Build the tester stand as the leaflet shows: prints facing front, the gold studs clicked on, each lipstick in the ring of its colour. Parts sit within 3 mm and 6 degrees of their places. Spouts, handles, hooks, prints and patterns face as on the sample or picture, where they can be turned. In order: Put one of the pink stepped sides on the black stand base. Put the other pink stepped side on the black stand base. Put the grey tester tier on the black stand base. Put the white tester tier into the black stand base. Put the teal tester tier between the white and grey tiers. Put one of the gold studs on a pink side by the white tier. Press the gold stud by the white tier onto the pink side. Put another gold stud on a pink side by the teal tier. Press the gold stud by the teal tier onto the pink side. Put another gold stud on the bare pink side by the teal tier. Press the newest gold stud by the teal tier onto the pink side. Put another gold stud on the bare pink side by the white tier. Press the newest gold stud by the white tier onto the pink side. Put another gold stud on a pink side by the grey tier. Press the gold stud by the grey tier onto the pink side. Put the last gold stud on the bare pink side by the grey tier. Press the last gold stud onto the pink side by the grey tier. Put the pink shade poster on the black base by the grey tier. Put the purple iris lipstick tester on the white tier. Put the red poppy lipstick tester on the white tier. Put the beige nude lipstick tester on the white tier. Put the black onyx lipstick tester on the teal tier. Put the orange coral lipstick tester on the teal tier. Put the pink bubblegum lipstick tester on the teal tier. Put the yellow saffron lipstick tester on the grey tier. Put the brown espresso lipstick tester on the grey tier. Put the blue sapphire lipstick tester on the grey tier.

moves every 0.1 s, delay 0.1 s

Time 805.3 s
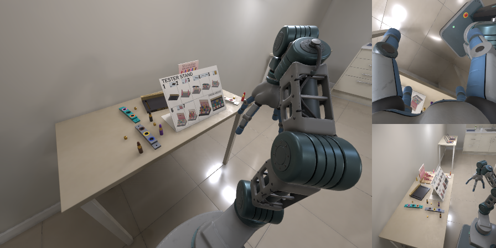C539 R567580349500600500410500457160t500407658i593500658m500593658r407500658e556553288

hold
R500499500
R500495500e500495500
R500490500e500489500
R500484500e500484499
R500480500e500480500
R500476500e500478501
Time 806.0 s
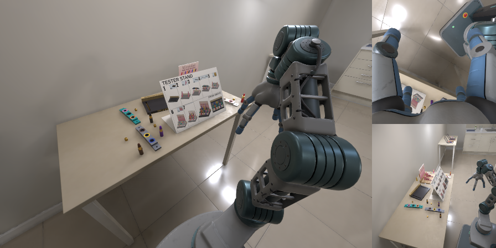C539 R567579349500600500410500457160t500407658i593500658m500593658r407500658e556553289

R500472500e504477501
R500473500e503477501
R500475500e502477500
R499477500e499477500
R500476500e501477499
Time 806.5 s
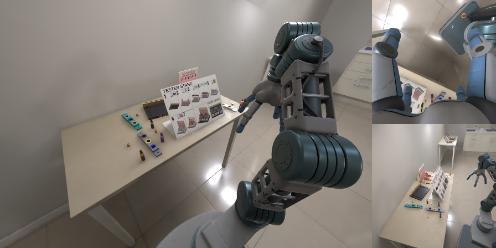C539 R567578349500600500410500457160t500407658i593500658m500593658r407500658e557552289

R500476500e501477499
R500477500e500477500
R500477500e499477500
R500477500e499477500
R500477500e499477500
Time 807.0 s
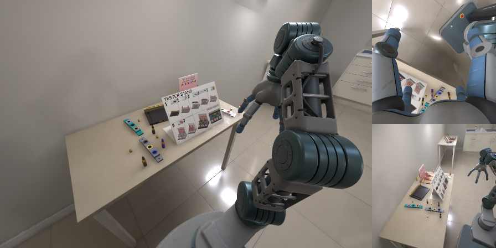C539 R567578349500600500410500457160t500407658i593500658m500593658r407500658e557552289

R500477500e499478500
R500476500e501477499
R500477500e499477500
R500477500e499478500
R499477500e500478499
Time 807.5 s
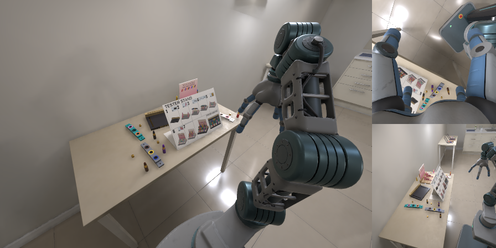C539 R567578349500600500410500457160t500407658i593500658m500593658r407500658e557552289

R500477500e501477500
R500477500e500478500
R500478500e498478500
R500481500e497479499
R500486500e498480497
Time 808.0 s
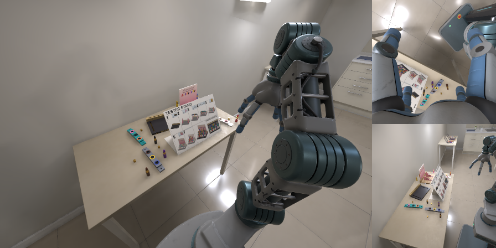C539 R567578349500600500410500457160t500407658i593500658m500593658r407500658e556552289

R500491500e499487498
R500495500e500495499
hold
hold
hold
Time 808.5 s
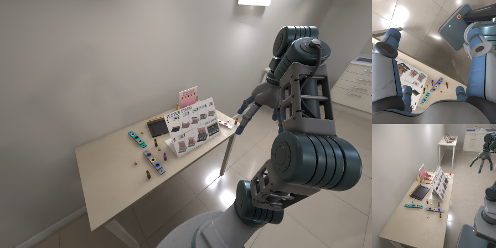C539 R567580349500600500410500457160t500407658i593500658m500593658r407500658e556553288

R495506510500504500500t500512500i488500500m500488500r512500500
R489514521500508500500
R483522533500511500500t500511500i489500500m500489500r511500500
R481526539500513500500t500510499i490500499m500490499r510500499
R479528542500515500500t500511500i490500500m500490500r510500500
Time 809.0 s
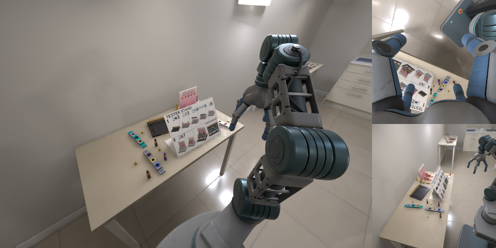C539 R561588361500600500404500471140t500421658i580500658m500580658r420500658e555553295

R478529543500516500500t500511500i489500500m500489500r511500500
R478529543501516500500t500512500i489500500m500489500r511500500
R478528543501515500500t500511500i489500500m500489500r511500500
R479528542501515500500t500511500i489500500m500489500r511500500
R480526540501514500500t500512500i489500500m500489500r511500500
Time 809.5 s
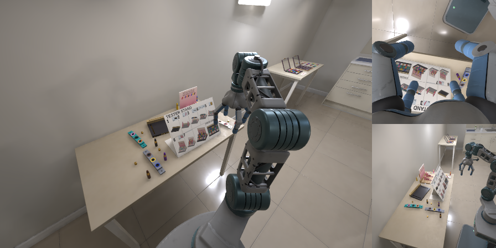C539 R550603383500600499400500499107t500439658i564500658m500564658r436500658e550553312

R484521532501511500500t500512500i489500500m500489500r511500500
R489515523501508500500t500512500i489500500m500489500r511500500
R494508512501505500500t500512500i488500500m500488500r512500500
Rt500512500i488500500m500488500r512500500
Rt500513500i487500500m500487500r513500500
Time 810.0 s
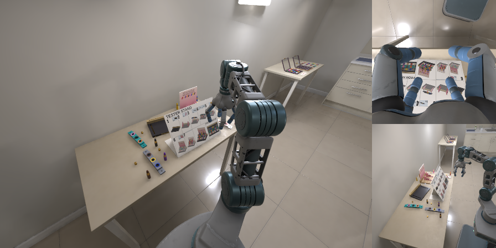C539 R545610393500600499401500512076t500455658i550500658m500550658r450500658e547554321

Rt500513500i487500500m500487500r513500500
Rt500506500i487500500m500487500r513500500
Rt500506500i492500500m500492500r508500500
Rt500513495i481500493m500481493r519500493 B500500499
Rt500504499i495500498m500495498r505500498 B500500493
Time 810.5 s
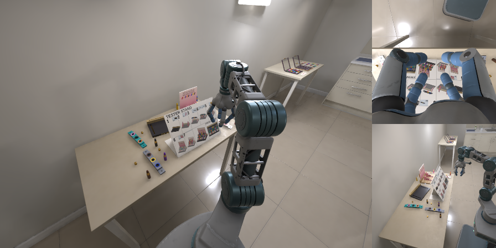C539 R545610393500600500401500512041t500471657i531500657m500531657r469500657e547554321

Rt500513494i479500491m500479491r521500491 B500500484
Rt500494503i504500503m500504503r496500503 B500500474
Rt500495502 B500500465
R501499500 B500500457
B500500449
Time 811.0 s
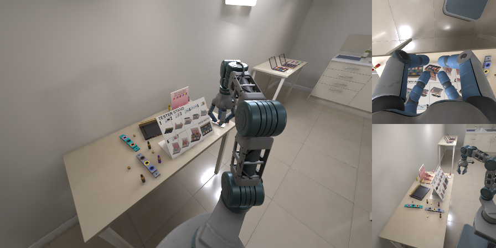C539 R545610393500600500401500512036t500472657i527500657m500527657r473500657e547554321

R501500500 B500500442
R501500500 B500500436
B500500431
B500500426
B500500423
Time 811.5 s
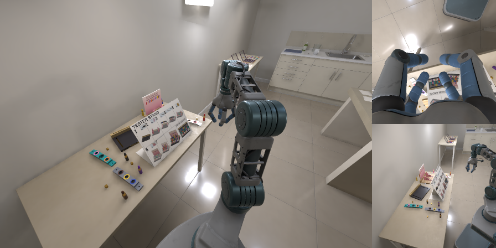C539 R545610393500600500401500512039t500471657i529500658m500529658r471500658e547554321

B500500420
B500500419
B500500418
B500500419
B500500420
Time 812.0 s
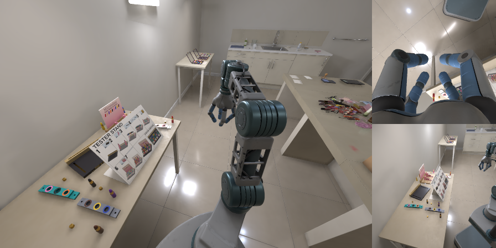C539 R545610393500600500401500512039t500471657i529500658m500529658r471500658e547554321

B500500424
B500500428
B500500433
B500500438
B500500446
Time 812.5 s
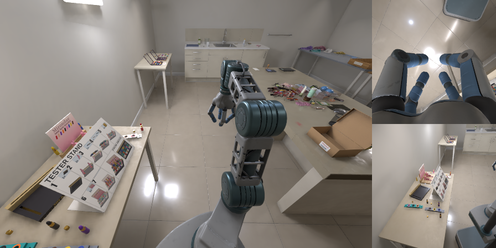C539 R545610393500600500401500512039t500471657i529500658m500529658r471500658e547554321

B500500453
B500500461
R499500500 B500500470
B500500479
B500500488
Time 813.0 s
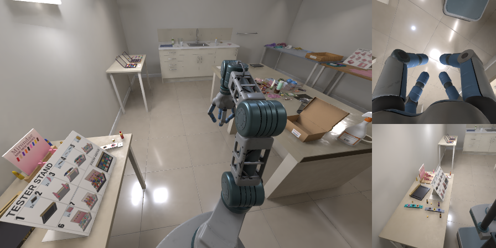C539 R545610393500600500401500512039t500471657i529500658m500529658r471500658e547554321

R499500500 B501500497
B504500507
B510500517
B516500527
R498501501 B522501536
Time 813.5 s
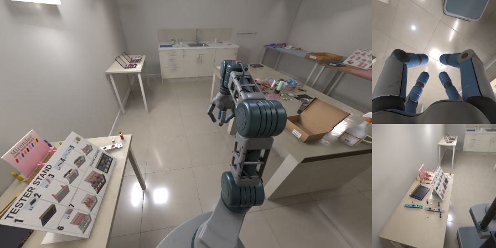C539 R545610393500600500401500512039t500471657i529500658m500529658r471500658e547554321

B527501544
B532501550
B537502556
R499500500500499500500 B541502564
B544503569
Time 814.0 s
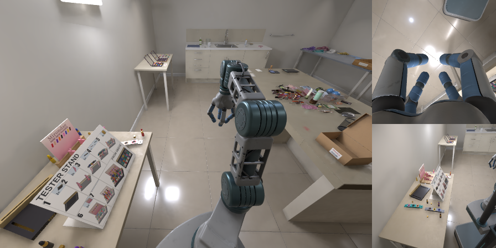C539 R544610393500600500401500511039t500471657i529500658m500529658r471500658e547554321

B547503573
R499500500 B550504577
B551504579
B552504580
B552504579
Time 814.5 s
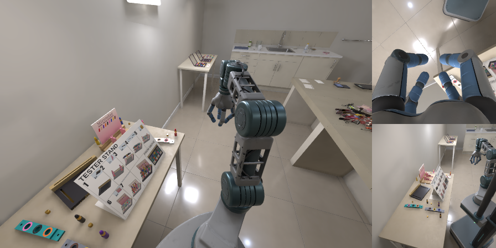C539 R544610393500600500401500511039t500471657i529500658m500529658r471500658e547554321

B551504579
B550504578
B549504574
B546504570
B543503565
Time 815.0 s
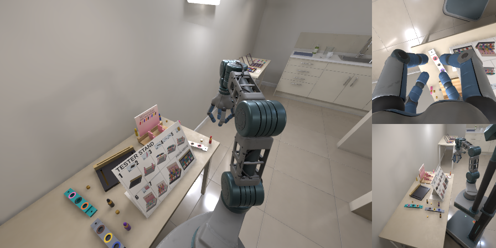C539 R544610393500600500401500511039t500471657i529500658m500529658r471500658e547554321

B539503558
B535502552
R501500500 B530502546
B525502538
B519502529
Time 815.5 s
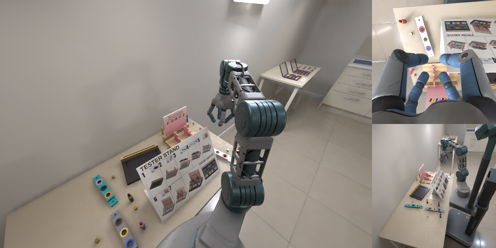C539 R544610393500600500401500511039t500471657i529500658m500529658r471500658e548554320

R501499499 B513501519
R502499499500501500500 B507501511
R502499499
hold
hold
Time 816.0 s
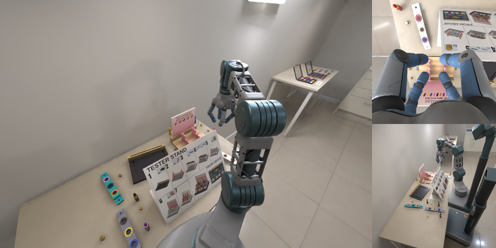C539 R545610393500600500401500511039t500471657i529500658m500529658r471500658e547554321

hold
hold
hold
hold
hold
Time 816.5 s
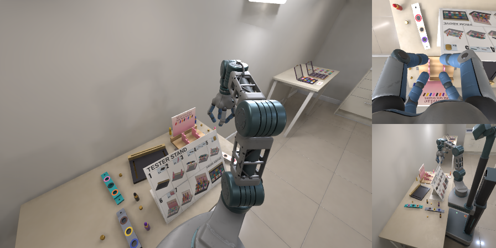C539 R545610393500600500401500511039t500471657i529500658m500529658r471500658e547554321

R494505511 B500500500
R488511523
R482521534
R479529538
R479537537
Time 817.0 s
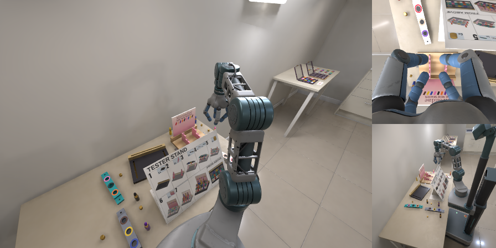C539 R538617405500600499401500512039t500471657i529500658m500529658r471500658e543557334

R481542536
R482544534
R482544533
R482544533
R482544533
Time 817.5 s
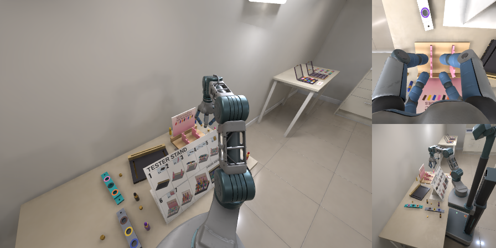C539 R530637421500600499401500511039t500471657i529500658m500529658r471500658e538565348

R482544533
R483543531
R488537523
R493529514
R498519506
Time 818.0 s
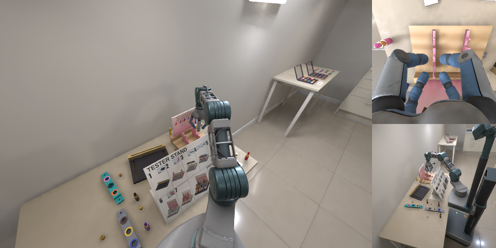C539 R522660436500600499401500511039t500471657i529500658m500529658r471500658e530581366

R499513502
hold
R500502500
hold
hold
R499511499
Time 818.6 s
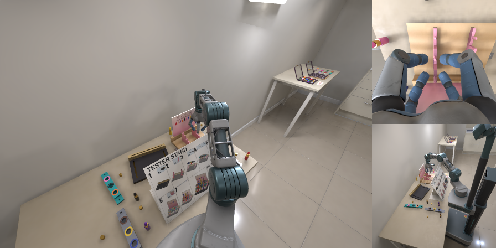C539 R521663436500600500401500511039t500471657i529500658m500529658r471500658e530582367

R498522498
R498530498
R499530499
R500523500
R500516500
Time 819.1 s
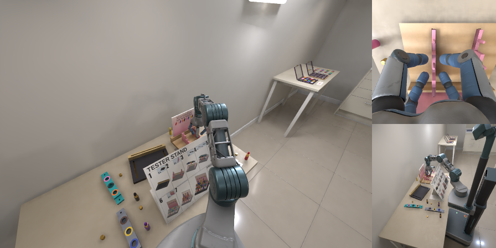C539 R521675436500600500401500511039t500471657i529500658m500529658r471500658e529586369

R500507500
hold
R500500500
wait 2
Rt500504500i495500500m500495500r505500500
hold
Rt500504500i495500500m500495500r505500500
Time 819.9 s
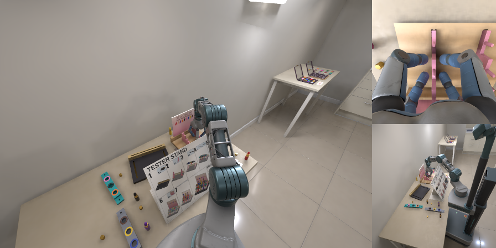C539 R521678436500600500401500511036t500473657i527500658m500527658r473500658e529586369

Rt500504500i495500500m500495500r505500500
Rt500504500i495500500m500495500r505500500
Rt500504500i495500500m500495500r505500500
Rt500505500i495500500m500495500r505500500
Rt500505500i495500500m500495500r505500500
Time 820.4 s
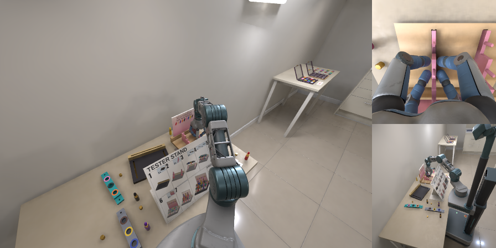C539 R521678436500600500401500511022t500479657i520500658m500520658r480500658e529586369

Rt500505500i495500500m500495500r505500500
Rt500505500i494500500m500494500r503500500
Rt500506497i490500495m500490495r510500495
Rt500518489i471500481m500471481r529500481
Rt500528479i458500464m500458464r543500464
Rt500530478i456500460m500456460r545500460
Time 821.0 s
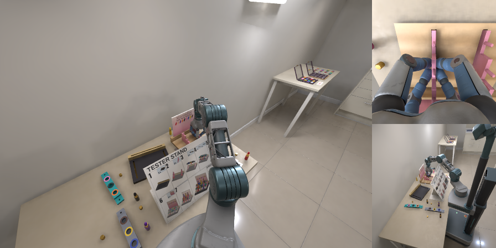C539 R521678436500600500401500511010t500485656i514500657m500514657r485500657e529586369

Ri457500461m500457461
Rt500528480i458500462m500458462
Rr543500462
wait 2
R500488500
R499475499
R493463494501501500500
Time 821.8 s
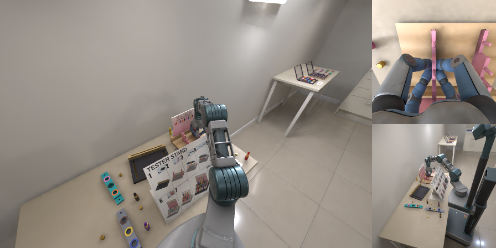C539 R521675436500600500401500511009t500486655i513500656m500513656r486500656e529586369

R486458488501502501500
R478454482501503501500
R474455478501504501500
R467462473501505501500
R462473469501505501500
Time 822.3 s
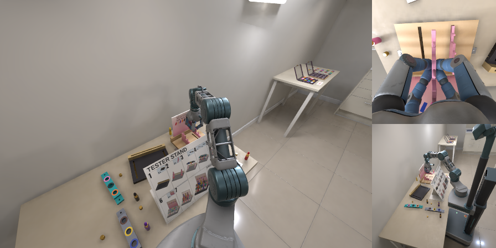C539 R509652426499600503402498518009t500486655i513500656m500513656r486500656e526570356

R458490466501504501500
R457505465501504501500
R457515465500504501500
R458520465501504501500
R459522465501504501500e486497487
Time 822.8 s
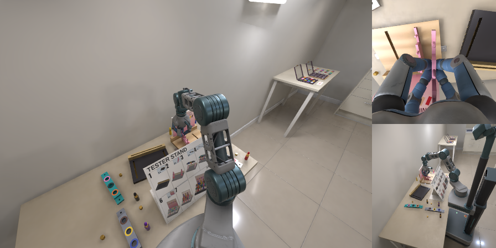C539 R487654408498600506403496525009t500486655i513500656m500513656r486500656e518562344

R459522465501504501500
R459521466501504501500
R460521468501504501500
R471521476500503501500
R483520485500502501500
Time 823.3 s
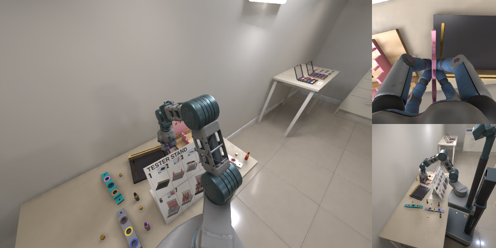C539 R469664393497600508405495531009t500486655i513500656m500513656r486500656e511562340

R493516494
R498512498
R500506500
hold
hold
